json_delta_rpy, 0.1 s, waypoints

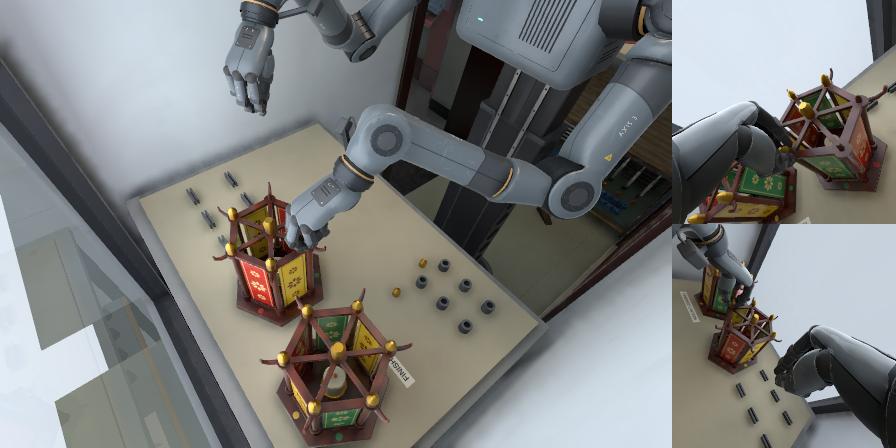R 575 -199 336, 0 1 -100, 87 50 0, 0, tips 17 41 123, 24 53 125, 6 50 124, -13 41 61. L 631 45 233, 6 0 -100, -100 7 -6, 8, tips 17 -36 123, 25 -59 124, 6 -60 124, -14 -43 56. Base. Camera 827 353 748, -39 -47 -79, -80 60 4

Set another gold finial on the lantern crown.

{"right": {"rotation": {"roll": 0.3, "pitch": -0.1, "yaw": 0.1}, "thumb": {"thumb_x": 1.0, "thumb_y": 3.0, "thumb_z": -0.9}, "index": {"index_x": 0.0, "index_y": -2.8, "index_z": -0.7}, "middle": {"middle_x": 0.0, "middle_y": -0.1, "middle_z": 0.5}, "ring": {"ring_x": -0.1, "ring_y": 0.2, "ring_z": 0.1}}, "left": {"position": {"x": -0.5, "y": 0.2, "z": -3.6}, "grip": 0.00, "thumb": {"thumb_x": 1.1, "thumb_y": -10.5, "thumb_z": -3.8}, "index": {"index_x": 0.1, "index_y": 4.4, "index_z": -0.9}, "middle": {"middle_x": 0.0, "middle_y": 4.3, "middle_z": -1.9}, "ring": {"ring_x": 0.2, "ring_y": 0.8, "ring_z": 0.7}}, "base": {"forward": 0.1, "left": 0.0, "turn_left": 0.0}}
